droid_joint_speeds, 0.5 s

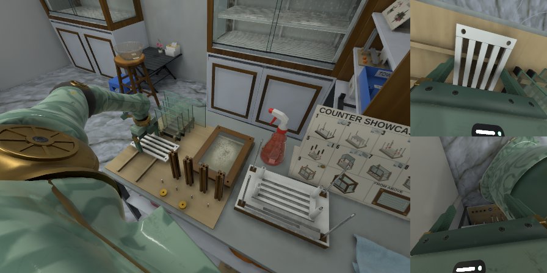R joints -38 9 -10 75 10 -39 5, -9 -254 641, 1 0 -100, -32 95 -1, 110. L joints 52 70 -91 50 123 -62 -84, 334 654 895, -1 1 -100, 97 25 0, 103. Torso joints 478. Base. Camera 87 57 1518, 51 49 -71, 69 -72 0

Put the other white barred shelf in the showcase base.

[0.00, 0.00, 0.00, 0.00, 0.00, 0.00, 0.00, 0.00, 0.35, 0.44, 0.15, 0.61, -0.15, -0.52, 0.47, 0.11, 0.000, 0.000, 0.000, 0.000]
